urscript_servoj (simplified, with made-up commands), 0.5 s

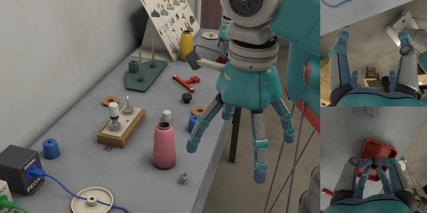R joints 65 135 -99 130 98 -52 -118, 183 -554 31, -1 0 -100, -54 84 1, 12, tips 0 -13 121, 12 0 122, 0 12 122, -13 0 122. L joints 108 76 -75 98 -65 103 -41, 444 304 284, 0 0 -100, 0 -100 0, 126, tips 0 73 123, 73 0 123, 0 -73 123, -73 0 123. Torso joints 338. Base. Camera 612 698 599, -11 -84 -52, -99 13 -1
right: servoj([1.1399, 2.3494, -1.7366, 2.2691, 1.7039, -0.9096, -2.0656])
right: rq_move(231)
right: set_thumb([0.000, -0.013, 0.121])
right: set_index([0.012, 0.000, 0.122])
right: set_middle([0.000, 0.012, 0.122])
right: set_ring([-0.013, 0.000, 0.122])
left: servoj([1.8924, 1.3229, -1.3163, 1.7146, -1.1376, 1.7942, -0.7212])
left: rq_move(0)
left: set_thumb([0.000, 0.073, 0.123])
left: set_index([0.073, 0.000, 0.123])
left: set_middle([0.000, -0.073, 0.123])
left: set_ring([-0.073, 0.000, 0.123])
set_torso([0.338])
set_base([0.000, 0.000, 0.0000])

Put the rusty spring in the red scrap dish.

right: servoj([1.1329, 2.3388, -1.7460, 2.2679, 1.6912, -0.8932, -2.0571])
right: rq_move(223)
right: set_thumb([0.000, -0.015, 0.122])
right: set_index([0.015, 0.000, 0.122])
right: set_middle([0.000, 0.015, 0.122])
right: set_ring([-0.015, 0.000, 0.123])
